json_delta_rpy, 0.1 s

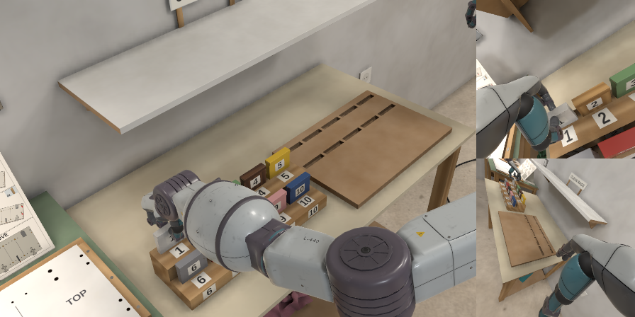R 505 -533 1081, 1 0 -100, 83 55 1, 119, tips 21 -14 152, 30 130 154, 6 130 155. L 832 581 891, 2 0 -100, -100 9 -2, 4, tips 25 -41 131, 27 -74 134, 9 -56 79. Base. Camera 99 1066 1824, 53 -55 -64, -75 -65 -7

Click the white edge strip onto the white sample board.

{"left": {"position": {"x": 0.1, "y": 0.2, "z": 4.9}, "grip": 0.00}}
